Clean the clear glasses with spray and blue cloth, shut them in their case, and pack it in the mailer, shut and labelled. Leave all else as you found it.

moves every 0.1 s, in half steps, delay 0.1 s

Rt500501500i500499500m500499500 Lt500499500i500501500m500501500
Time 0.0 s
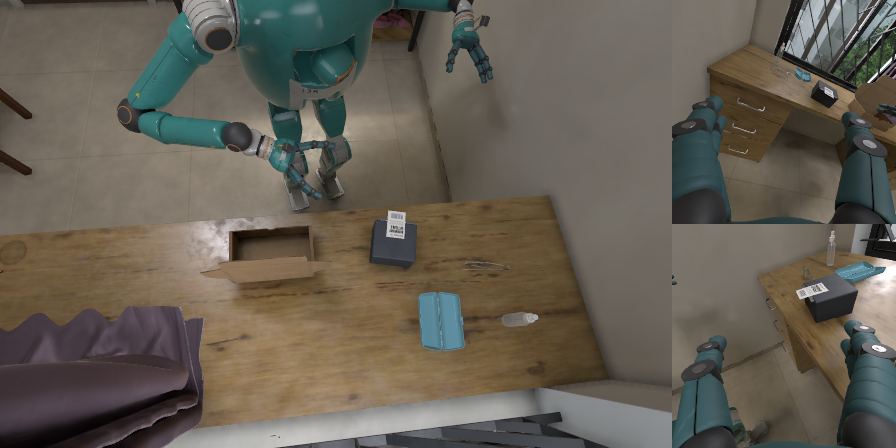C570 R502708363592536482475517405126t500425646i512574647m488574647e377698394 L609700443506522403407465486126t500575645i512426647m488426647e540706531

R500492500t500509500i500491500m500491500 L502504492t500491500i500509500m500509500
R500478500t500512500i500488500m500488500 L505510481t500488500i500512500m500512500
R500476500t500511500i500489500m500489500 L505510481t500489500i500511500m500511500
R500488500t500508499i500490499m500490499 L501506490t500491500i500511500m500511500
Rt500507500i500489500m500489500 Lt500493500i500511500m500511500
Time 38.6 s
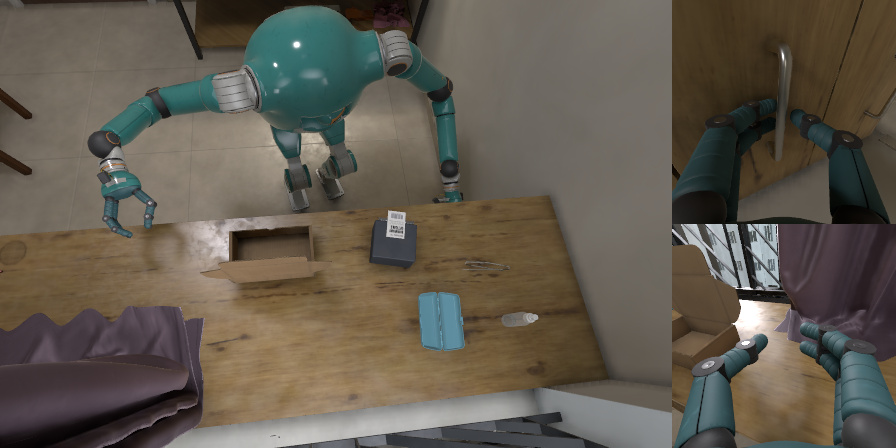C570 R387708318543518412410500456035t500473645i512525646m488525646e369736434 L635820363517547413492588546011t500514646i512487646m488487647e609756477

Lt500495500i500505500m500505500
Lt500495500i500505500m500505500
Lt500495500i500505500m500505500
Lt500495500i500505500m500505500
Lt500497499i500503499m500503499
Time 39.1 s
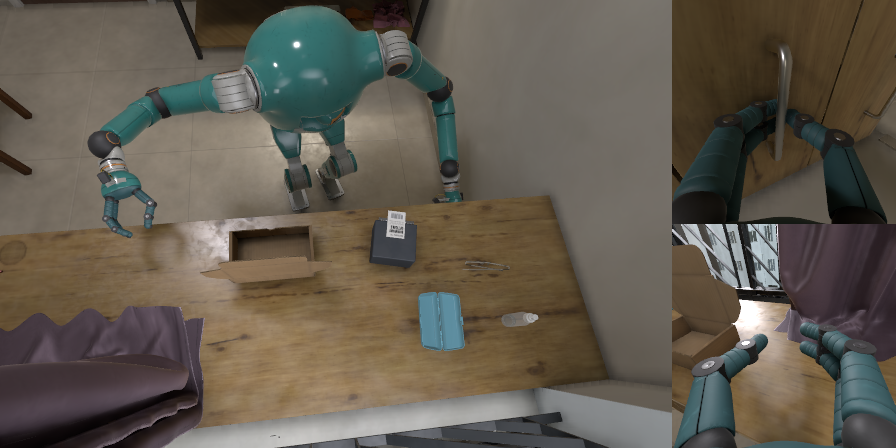C570 R387708318543518412410500456035t500473645i512525646m488525646e369736434 L635820363517547413492588546000t500507646i512493647m488493647e609756477

Lt500490495i500508496m500508496
Lt500482489i500514492m500515492
Lt500478486i500517491m500519490
hold
Li500516492
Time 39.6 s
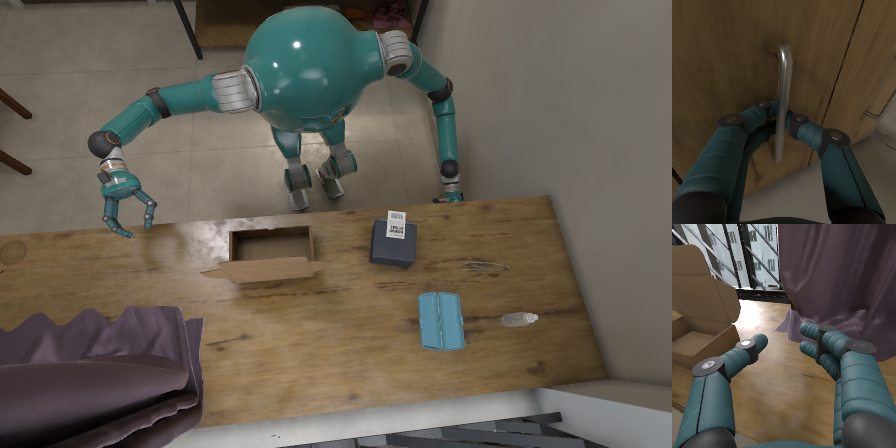C570 R387708318543518412410500456035t500473645i512525646m488525646e369736434 L635821362517547413492588546000t500502643i512498645m488497645e610756476

hold
hold
Lt500480488
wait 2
L499498510
L497498518
L497498523t500480487m500518490
L496498528i500517491
L496498533
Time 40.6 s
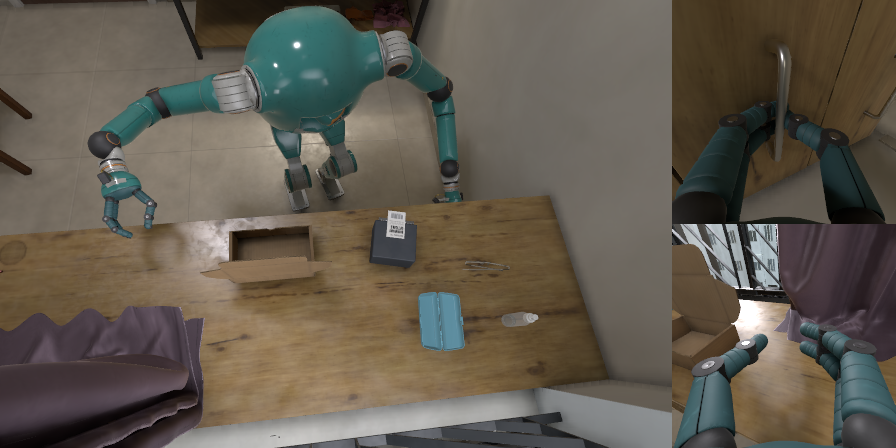C570 R387708318543518412410500456035t500473645i512525646m488525646e369736434 L635821364517547413492588546000t500501643i512497645m488496646e609755478

L495498531
L497498525
hold
hold
hold
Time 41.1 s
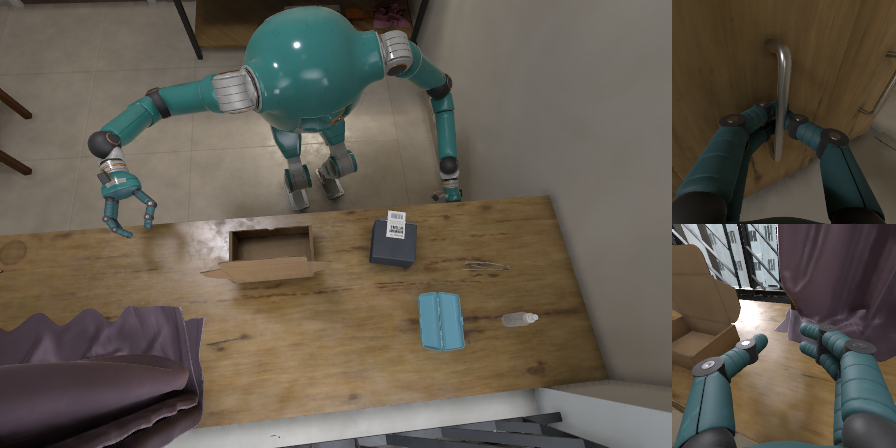C570 R388708318543518412410500456035t500473645i512525646m488525646e369736434 L635821367517547413492588546000t500501643i512497645m488496646e609755480

L497498523
L496498533
L497498537
L496498535
L496500535
L496498535
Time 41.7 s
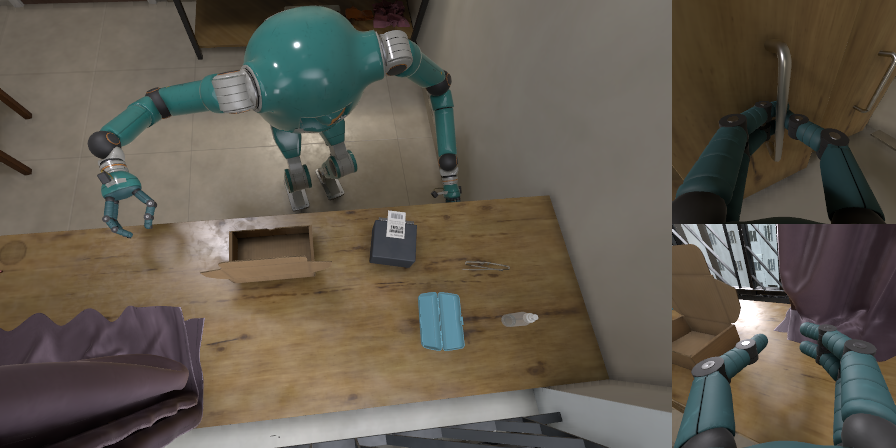C570 R388708318543518412410500456035t500473645i512525646m488525646e369736434 L634821371517547413492588546000t500501643i512497645m488496646e608754485

L496498528
hold
hold
L496500535
L493500558
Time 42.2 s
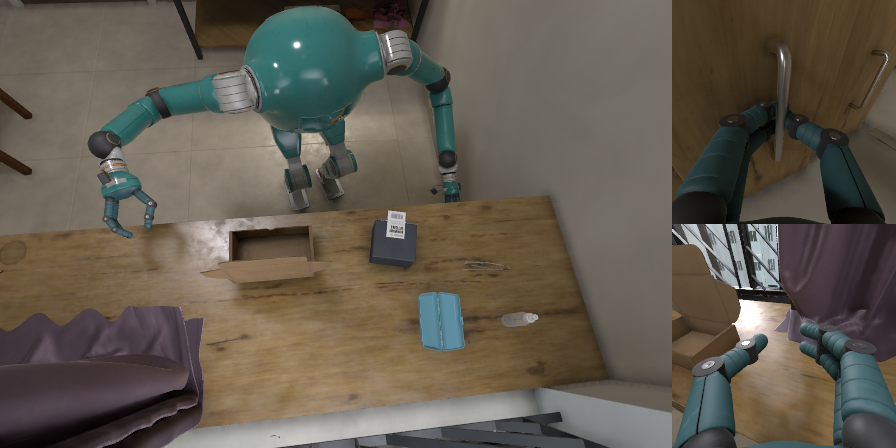C570 R388708318543518412410500456035t500473645i512525646m488525646e369736434 L634820374517546413492589546000t500502643i512497645m488496646e607754487

L491500578
L490500588
L489500593
L488500596
L487500594
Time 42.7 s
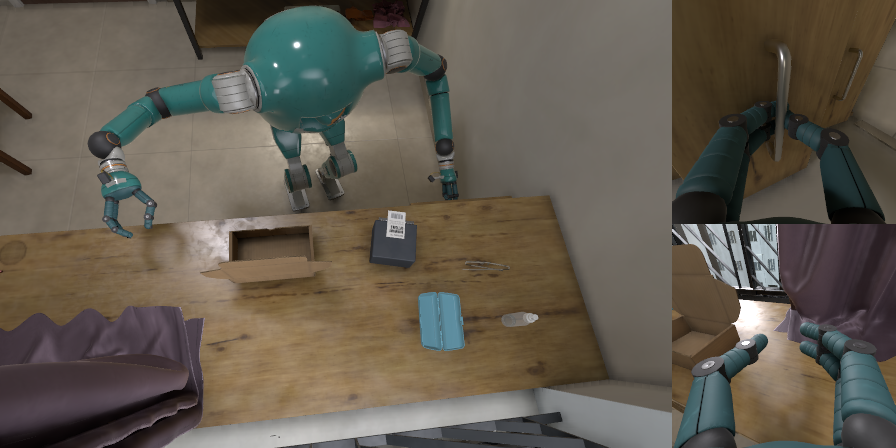C570 R388708318543518412410500456035t500473645i512525646m488525646e369736434 L632821392517546413492589546000t500501643i512497645m488496646e602749502

L489500593
L489500593
L487500594
L487500594501500502500
L488500596e467470550
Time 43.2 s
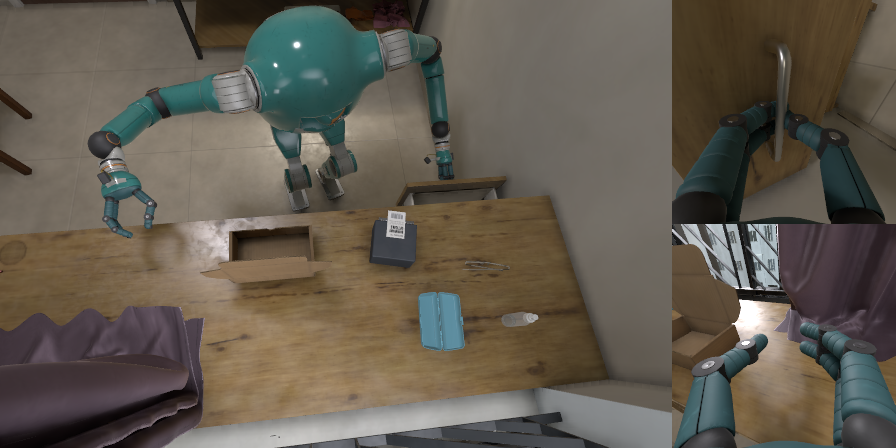C570 R388708318543518412410500456035t500473645i512525646m488525646e369736434 L630820413517546413492589546000t500501643i512497645m488496646e597741514

L487500594e464472548
L487502594e468470543
L488502592
L488500587
L489500575
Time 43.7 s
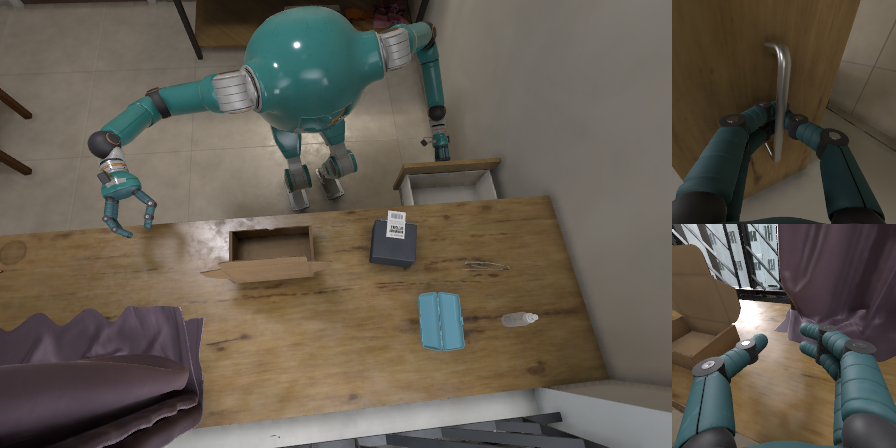C570 R388708318543518412410500456035t500473645i512525646m488525646e369736434 L628821433517546413491589546000t500501643i512497645m488496646e590735523

L492502559
L493502539
L493500527
hold
hold
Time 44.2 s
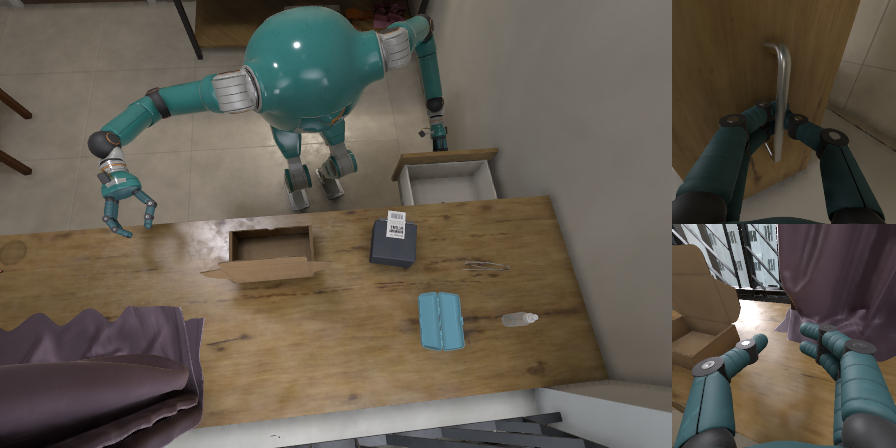C570 R388708318543518412410500456035t500473645i512525646m488525646e369736434 L627821440517546413491589546000t500501643i512497645m488496646e588733525

R476504529497506499500 L497500502
R453508557493512500500 L500500484
R443508575490516499500 L501498460
R437510578490518499500 L505498439m500516491
R436512579492518498500 L507498428i500513493
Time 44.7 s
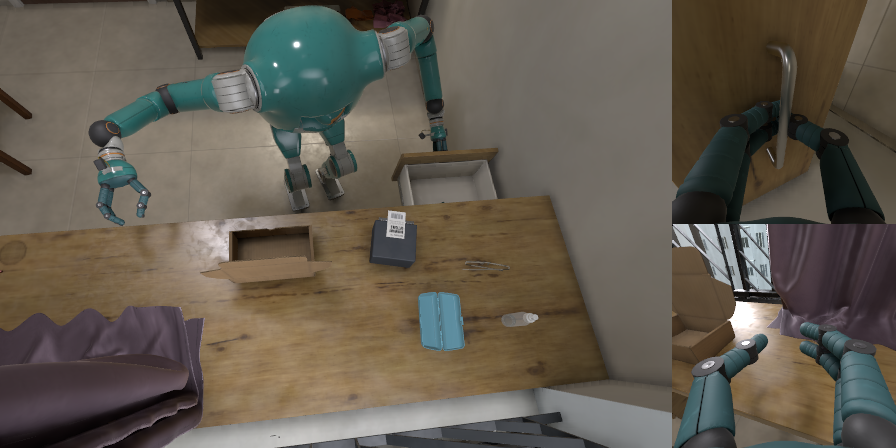C570 R377709330535512407406498465035t500473645i512525646m488525646e378743446 L628821436517548414491588547000t500500642i512501643m488499644e590735524

R436512579492518498500 L510496412
R437516578490518499500 L509496410
R439524577490520499500 L508496413
R444538574490520499500 L508496413
R451552570488522500500 L508496413497500499500
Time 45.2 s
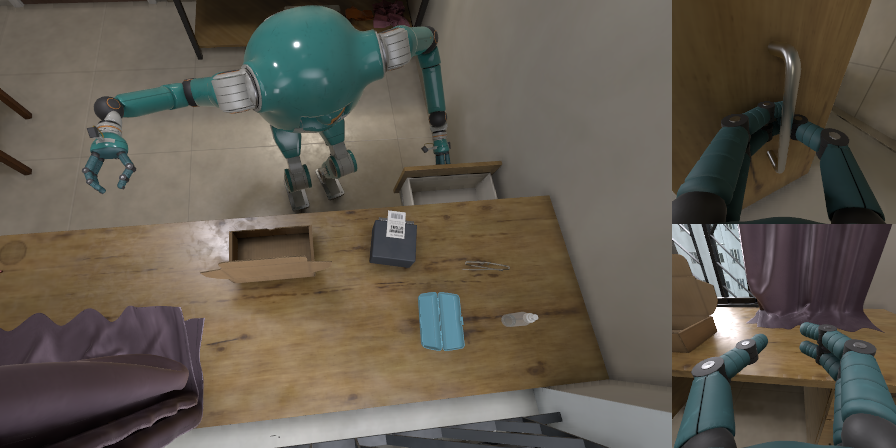C570 R359714352517503401401497483035t500473645i512525646m488525646e394752458 L629821418517548414491588547000t500500642i512501643m488499644e596741515

R462568561488522500500 L508496413
R472582554489522497500 L510496412
R482590544490520499500 L511496414
R491598536492520498500 L509496415
R496600528492520498500 L509494415
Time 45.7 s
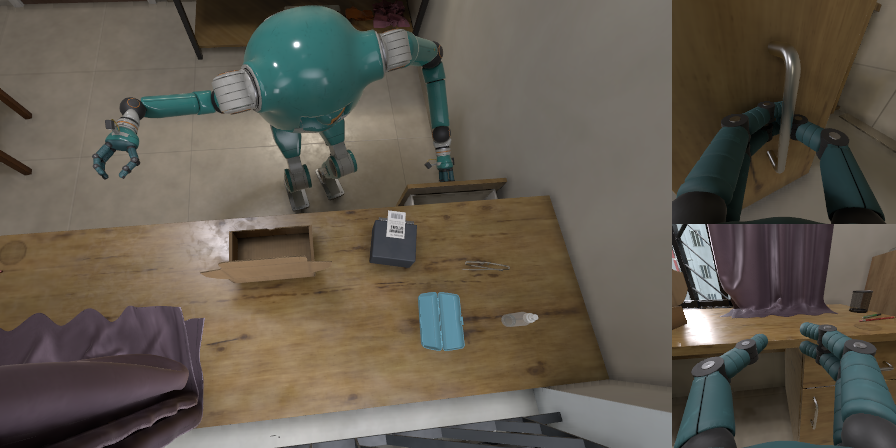C570 R350735368497492400400497504035t500473645i512525646m488525646e418765458 L631821399517548414491588547000t500500642i512501643m488499644e601748504

R498598527491518501500e574538464 L511494414
R498592524493516500500e567542445 L511494414m500515492
R499586522495516499500e559540431 L511494414
R500572519495514499500e543526448 L511494414
R501556513495510499500 L510494417
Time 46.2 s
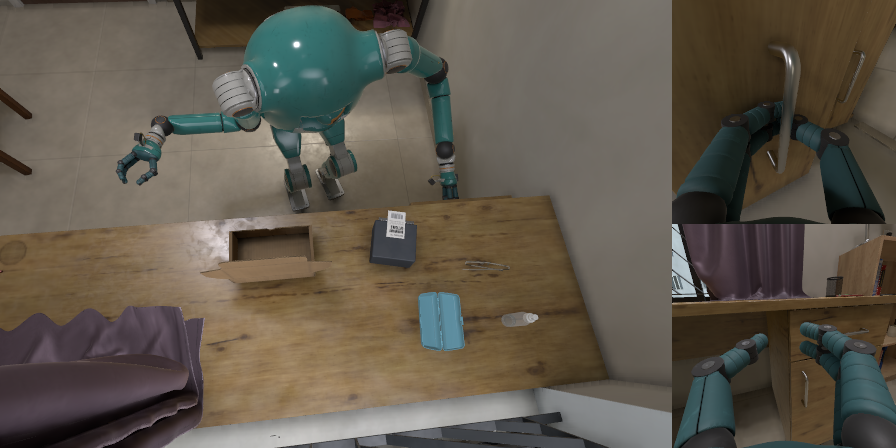C570 R349760375480484403402499520035t500473645i512525646m488525646e435775444 L633821381517548414491588547000t500500642i512501643m488499644e607752490

R500530507 L511494418
R499510503 L510494421
R500500500 L509494434497498499500
L508494448
L507494454
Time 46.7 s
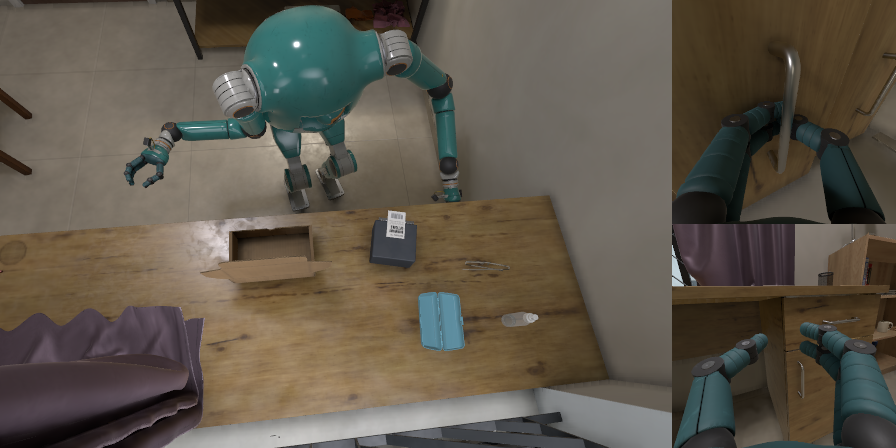C570 R349766377477483404403500523035t500473645i512525646m488525646e437776443 L635821365517547414491588547000t500500642i512501643m488499644e609755477

L508494455
L508494455
L508494460
L507494470
hold
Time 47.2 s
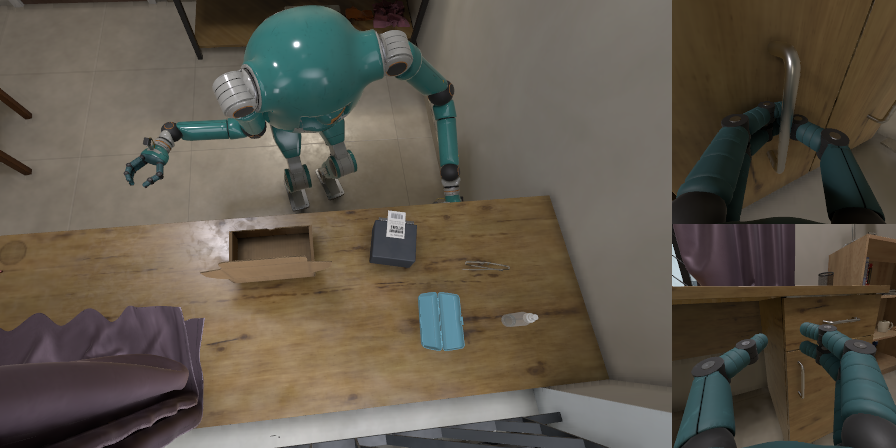C570 R349766377477483404403500523035t500473645i512525646m488525646e437776443 L635821359517548414491588547000t500500642i512502643m488499644e611756472

R501500497
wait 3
R501500497
hold
hold
R498474492512492500500 L503494489t500485491i500509495m500511494
R492448486525482499500 L499494503t500500498i500495500m500498499
R487440487529478498500 L498496508t500518503i500484503m500485502
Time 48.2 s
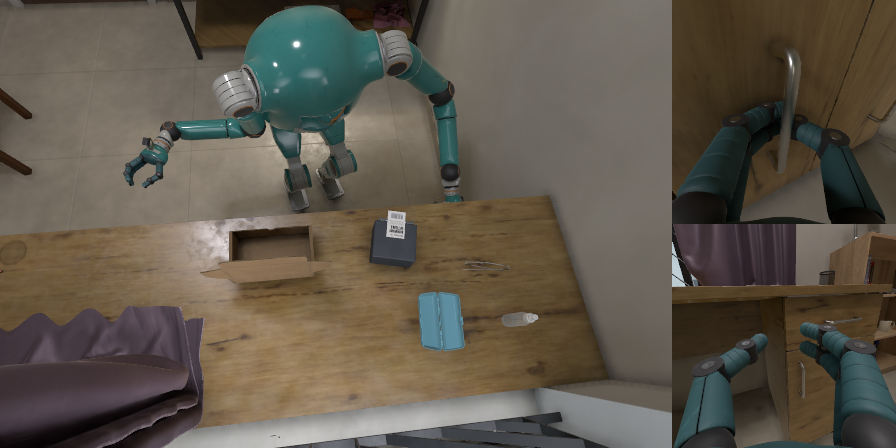C570 R349762375481489402402499519035t500473645i512525646m488525646e431773448 L635821359517547414491588547000t500501642i512501643m488499644e610756473

R487440489527476498500 L500498507t500519503i500480503m500478502
R487438487527476498500 L501502509t500524504i500482503m500480502
R487440487528478497500e408450530 L501500506i500480503m500483502
R489440486529478498500 L500498504t500508501i500482502m500487501
R490446487527480498500 L500496507i500483501m500489501
